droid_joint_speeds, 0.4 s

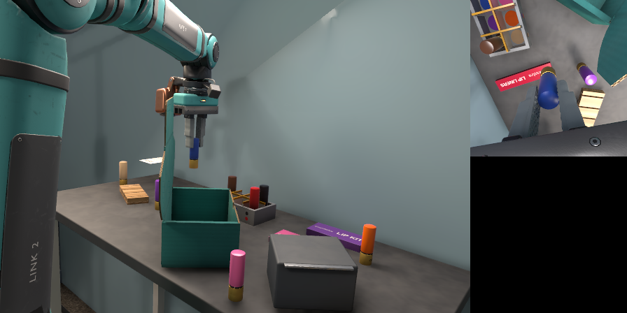R joints -27 4 94 0 82 -61, 625 292 173, -1 0 -100, -100 4 1, 21. Base. Camera -28 -395 329, 75 63 -19, 65 -76 6

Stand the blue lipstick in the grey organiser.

[0.33, 0.07, -0.08, 0.00, 0.01, -0.33, 0.85, 0.000, 0.000, 0.000]
